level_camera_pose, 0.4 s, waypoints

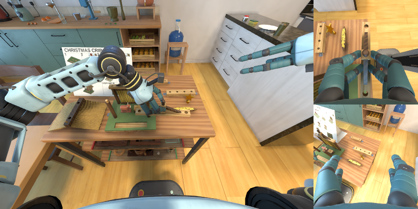R 319 169 323, -35 64 68, 89 0 45, 112, tips 19 -66 131, 19 66 131, -19 66 131, -19 -66 131. L 8 326 258, 55 83 -1, -3 0 -100, 14, tips 19 15 130, 19 -15 131, -19 -11 129, -19 10 129. Base. Head -2 50. Camera 539, 0 77 64, 100 0 0
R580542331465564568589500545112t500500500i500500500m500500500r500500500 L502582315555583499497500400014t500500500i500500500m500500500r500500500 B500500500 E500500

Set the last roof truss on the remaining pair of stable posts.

L468578330555584500501499400000t500488495i500519491m500513494r500487494
